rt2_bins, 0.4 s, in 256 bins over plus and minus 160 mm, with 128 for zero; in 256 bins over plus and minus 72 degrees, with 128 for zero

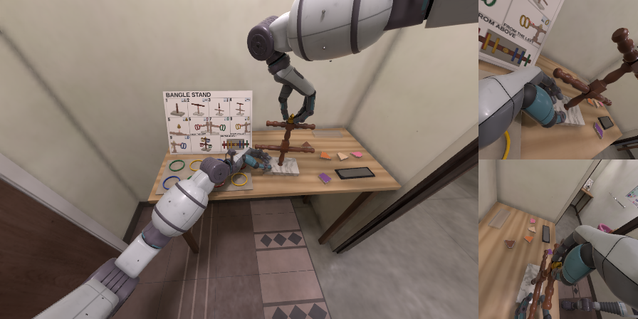R 762 -145 267, 1 1 -100, -24 -97 -1, 16, tips 21 39 153, 34 76 155, 9 76 153. L 739 -81 48, 1 -94 -33, -99 -5 12, 30, tips 22 -33 153, 34 -83 155, 9 -83 155. Base. Camera 228 7 555, 72 5 -69, 7 -100 0

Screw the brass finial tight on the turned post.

0 129 128 128 127 128 109 216 127 121 130 129 133 129 128 131 129 128 128 128 128 128 128 188 128 128 128 128 128 128 128 128 128 128 128 128
